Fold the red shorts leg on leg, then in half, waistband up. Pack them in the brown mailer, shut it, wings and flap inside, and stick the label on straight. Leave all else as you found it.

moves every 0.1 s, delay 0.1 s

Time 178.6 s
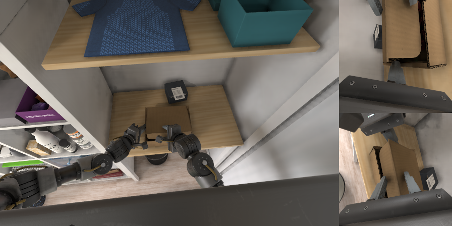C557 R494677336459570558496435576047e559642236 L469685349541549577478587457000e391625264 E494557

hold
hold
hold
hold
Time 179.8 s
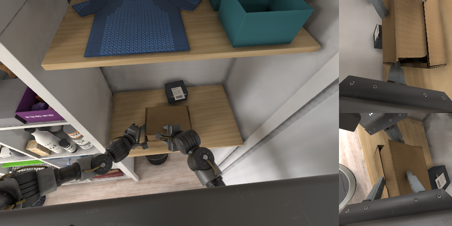C557 R494679334460578548495446584060e555642238 L469685349541549577478587457000e391625263 E494557

hold
hold
R500504498 L495501496
L491496494498499501500
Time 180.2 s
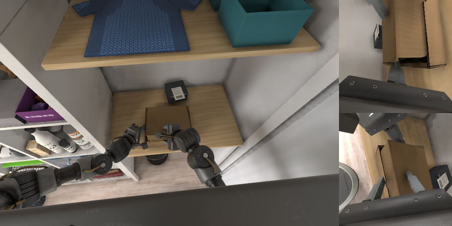C557 R494679334460580546495448586060e554642238 L469685349541549577478587456000e391625263 E494557

R500506498499500499500 L489491494497497502500
R499507498 L492487494496495502500
R499509497 L493487494495494502500
R500510497 L495488495495494502500
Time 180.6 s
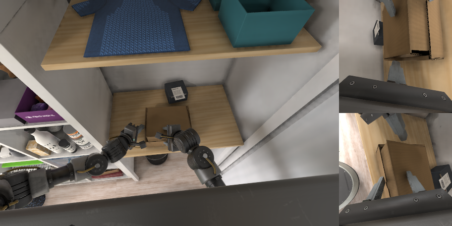C558 R494681333461580545495449586059e555642238 L466680346536554576478584451000e387623261 E494557

R500511497 L496488497496494502500
R500511497e491499507 L497489498496494502500
R500511498 L497490499495494502500
R500511498 L497489500495494502500
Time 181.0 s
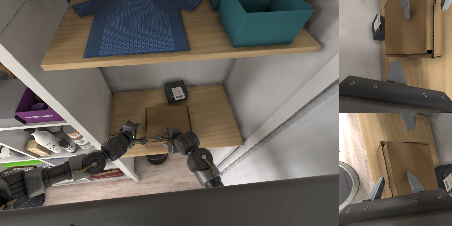C558 R494685333460580545495449586059e554642237 L464675345527560575480580443000e385622261 E494557

R500510498 L498489501495494502500
R500508499 L498489502495494502500
R500506499 L498490503495494502500
R500504499 L499490503496494502500
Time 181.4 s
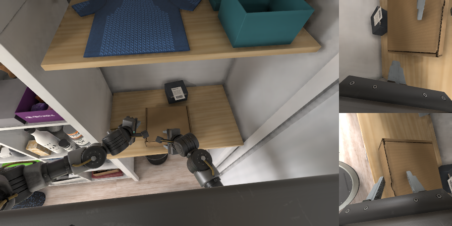C558 R494689332460580545495449586059e554642237 L462670346519567572484574435000e386621264 E494557

L500495502
L500499500
hold
L500501498500500500500
